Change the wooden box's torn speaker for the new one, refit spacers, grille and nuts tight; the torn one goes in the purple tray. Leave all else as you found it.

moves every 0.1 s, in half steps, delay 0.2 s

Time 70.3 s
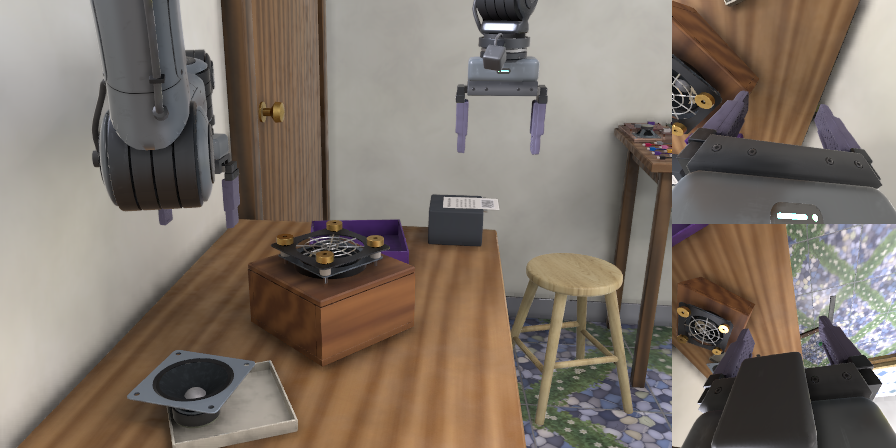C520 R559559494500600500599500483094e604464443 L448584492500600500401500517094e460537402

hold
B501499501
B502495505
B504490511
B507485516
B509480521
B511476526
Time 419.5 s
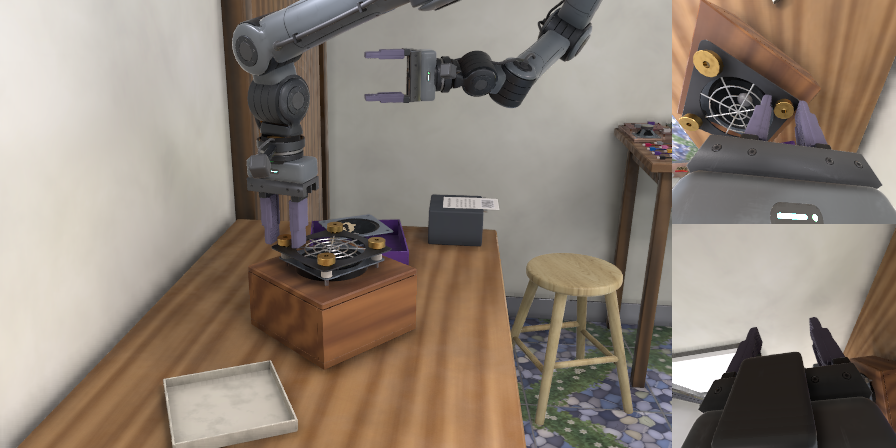C520 R514542583400500493500600500070e628528646 L480592491500600500403500524035e531496447

L500500500500392500500
L500500500500392500500
L500500500500392498500
L500500502500392500500e504510504
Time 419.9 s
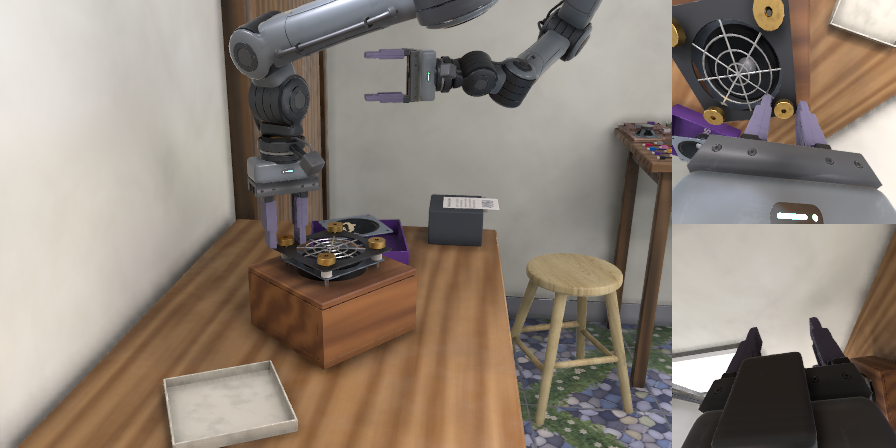C520 R514542583400500493500600500070e628528646 L480592491500600500417500444035e533500447

L500500502500392500500
L500500500500392500500
L500500498500392500500e502506500
L500500500500394500465
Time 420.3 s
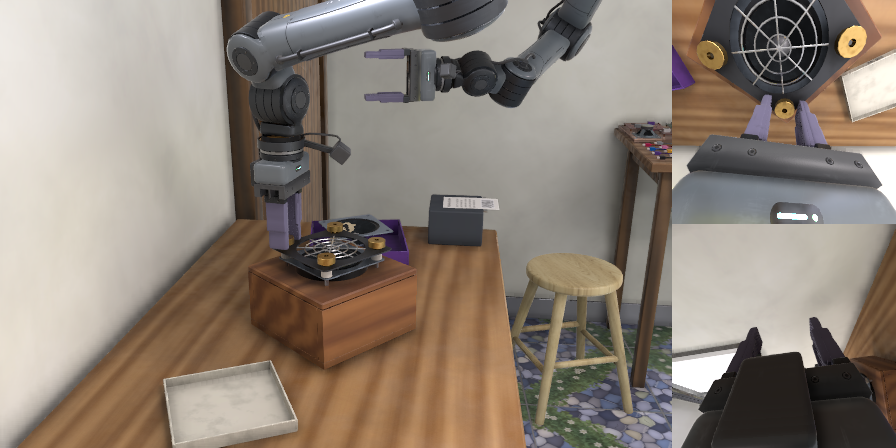C520 R514542584400500493500600500070e629528646 L480592491500600500486500401035e534503447

L498498500500406500500
L500502500500424500500
L500502500500454500500
L500500500500490500500
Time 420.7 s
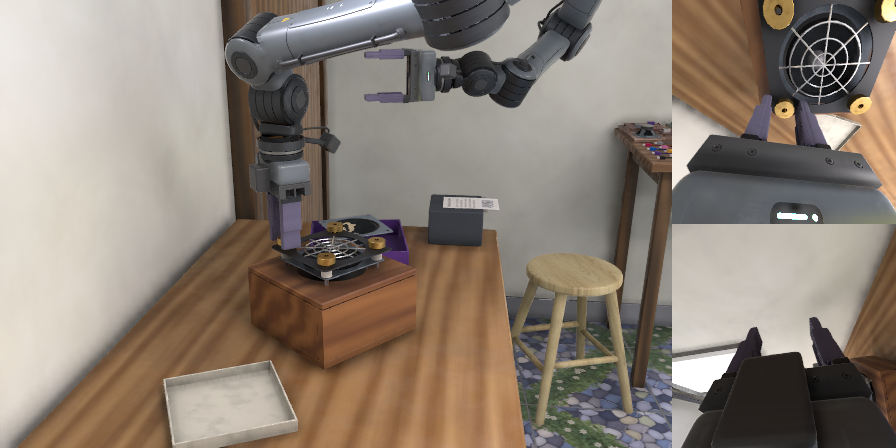C520 R514542583400500493500600500070e629528646 L480592491500600500557500418035e535505448

L500498500500532500500
L500498500500564500500
L500498500500588500500e490480497
L500498500500602500500
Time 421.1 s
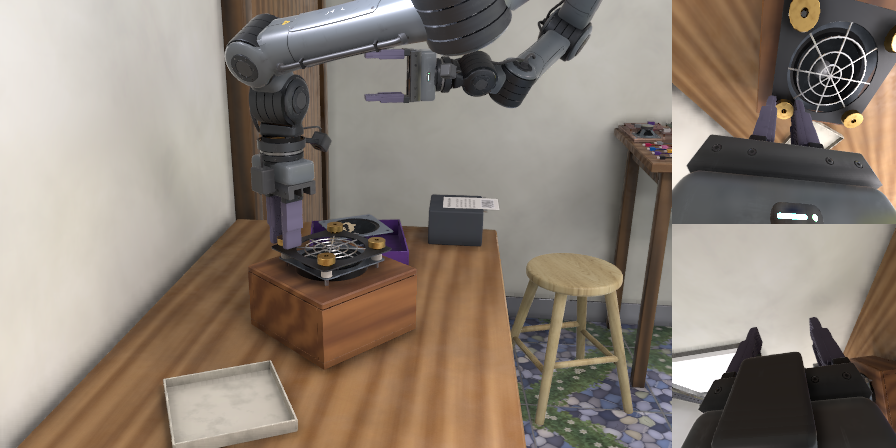C520 R514542584400500493500600500070e629528646 L480593491500600500553500415023e535505448

L500498500500608500500
L500498500500608500500
L500498500500608500500
L500498500500608500500
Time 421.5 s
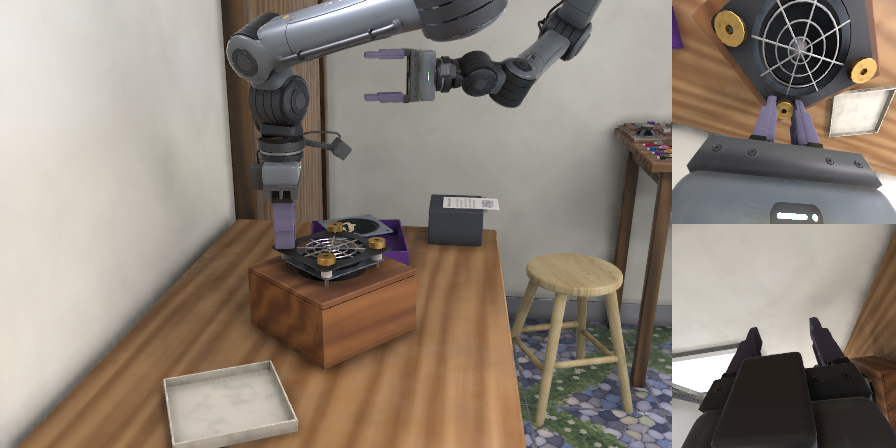C520 R514542584400500493500600500070e629528646 L480593491500600500479500402023e533500447

L500498500500608500500
L500498500500608500500e488476501
L500500500500608500500
L500500500500608500500
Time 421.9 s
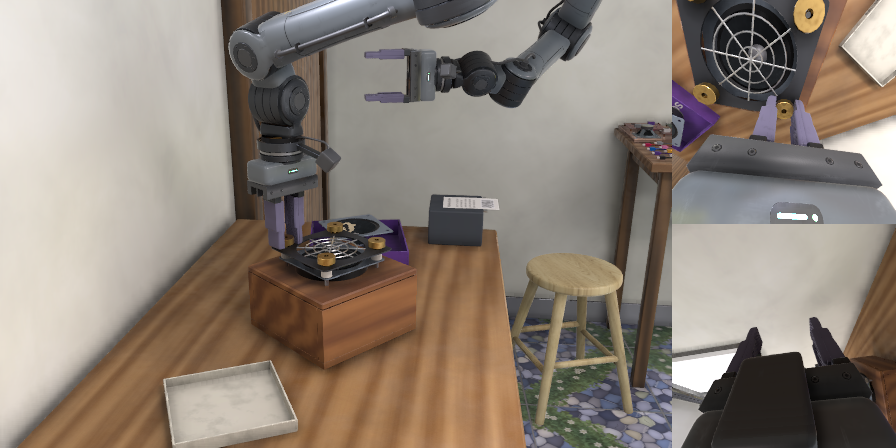C520 R514542583400500493500600500070e629528646 L480593491500600500413500450023e531496447

L500500500500608500500
L500500500500608500500
L500500500500608500500
L500500500500608500500
